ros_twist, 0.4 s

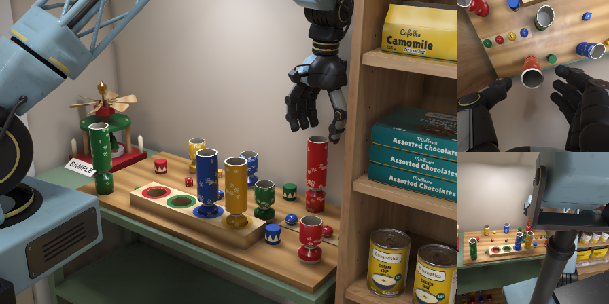R 808 -216 235, 0 4 -100, 42 91 4, 77, tips 0 -52 175, 30 49 178, 0 49 178, -30 49 178. Camera -440 -733 717, 79 49 -38, 52 -85 -1

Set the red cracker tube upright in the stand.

twist: {linear: {x: 0.002, y: -0.001, z: -0.023}, angular: {x: 0.00, y: 0.00, z: 0.00}}
gripper: {position: 0.075}
thumb: {thumb_x: 0.000, thumb_y: 0.006, thumb_z: 0.000}
index: {index_x: 0.000, index_y: -0.006, index_z: 0.000}
middle: {middle_x: 0.000, middle_y: -0.006, middle_z: 0.000}
ring: {ring_x: 0.000, ring_y: -0.006, ring_z: 0.000}
